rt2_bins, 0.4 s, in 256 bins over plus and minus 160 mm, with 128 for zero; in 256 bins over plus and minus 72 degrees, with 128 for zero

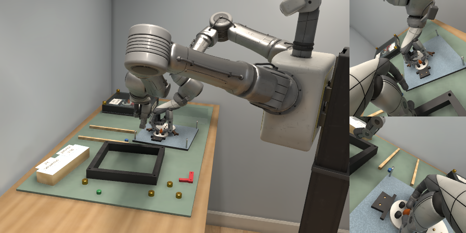R 560 6 32, -3 13 -99, 97 24 0, 7, tips 17 34 122, 19 67 123, 7 47 77, -11 45 68. L 541 175 119, 0 0 -100, -47 88 0, 13, tips 16 -30 122, 18 -72 123, 7 -47 80, -11 -43 71. Base. Camera -131 1250 635, 42 -84 -35, -88 -47 6

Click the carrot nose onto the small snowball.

0 129 128 131 128 128 128 239 128 129 128 128 126 128 128 128 129 128 128 129 128 128 128 128 128 128 223 128 128 128 128 128 128 128 128 128 128 128 128 128 128 128
